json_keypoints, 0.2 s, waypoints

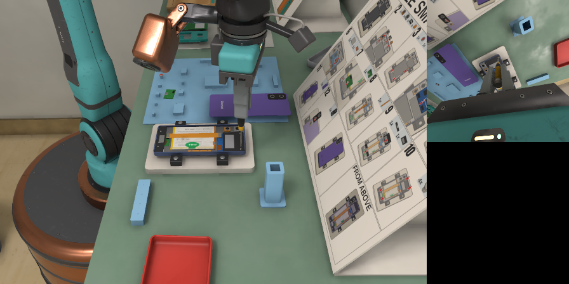R 518 -205 980, 0 0 -100, 13 -99 1, 15. Camera 679 -702 1364, -30 69 -66, 93 37 -3
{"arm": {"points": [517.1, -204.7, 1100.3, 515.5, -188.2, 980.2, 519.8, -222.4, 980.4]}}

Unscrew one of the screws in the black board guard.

{"arm": {"points": [517.0, -206.7, 1099.1, 519.8, -196.8, 979.2, 516.2, -216.5, 979.1]}}
